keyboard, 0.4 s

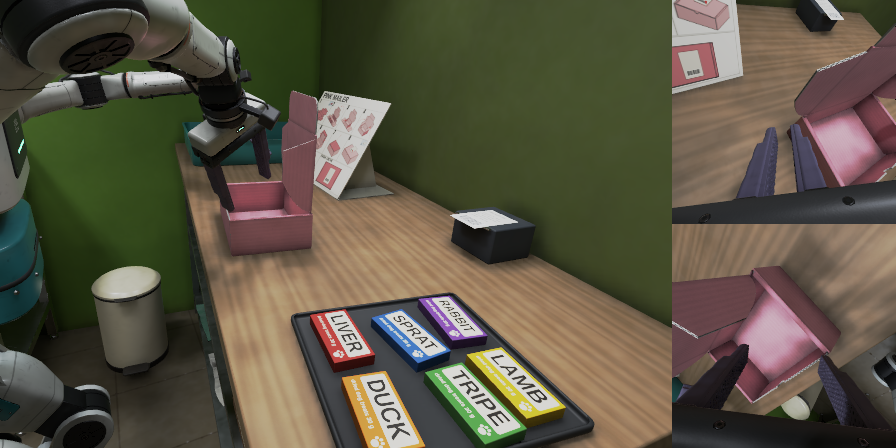R -158 225 736, 5 85 53, -57 45 -68, 89. L -177 225 1062, 64 66 -38, -4 -47 -88, 18. Base. Camera 358, 2 37 93, 100 -5 0

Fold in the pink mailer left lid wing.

R> d4 f12 w55 k6 e22 j10 L> d35 f3 w16
